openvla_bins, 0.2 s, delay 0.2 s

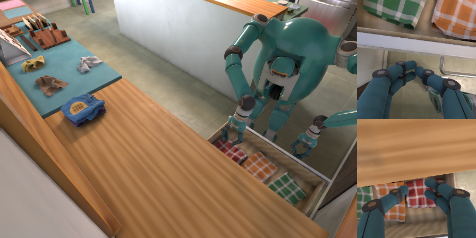R 258 110 1074, -19 77 61, -62 -58 54, 29, tips 0 -24 146, 12 23 147, -12 22 147. L 666 202 1202, -22 79 57, -74 -51 43, 0, tips 0 5 142, 12 -8 145, -12 -8 145. Base. Camera 1761, 0 -67 -74

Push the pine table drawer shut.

128 128 128 128 128 128 60 128 128 128 128 128 128 128 128 128 124 134 130 124 130 133 8 128 131 130 128 126 130 128 126 129 128 128 128
